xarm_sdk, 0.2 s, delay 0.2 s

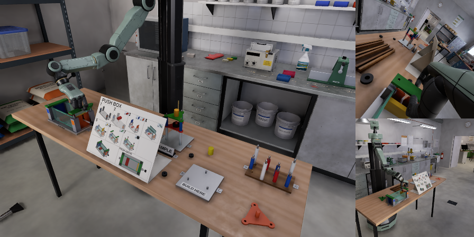R 617 250 130, -2 3 -100, -44 90 4, 15, tips 22 33 129, 23 79 130, 8 54 75, -13 52 67. Base. Camera 735 1510 734, -46 -74 -49, -86 52 2
arm.set_servo_cartesian([617.1, 249.9, 130.2, 177.9, -0.2, -154.1])
arm.set_gripper_position(108)
arm.move_thumb(22.4, 32.6, 128.6)
arm.move_index(23.2, 78.8, 130.3)
arm.move_middle(7.8, 54.0, 75.4)
arm.move_ring(-13.4, 51.7, 67.2)
base.move(0.0, 0.0, 0.0)

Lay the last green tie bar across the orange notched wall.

arm.set_servo_cartesian([615.9, 250.4, 124.1, 177.7, -0.9, -154.1])
arm.set_gripper_position(0)
arm.move_thumb(22.4, 37.6, 126.3)
arm.move_index(24.3, 71.7, 127.7)
arm.move_middle(7.8, 54.1, 75.3)
arm.move_ring(-13.4, 51.7, 67.1)
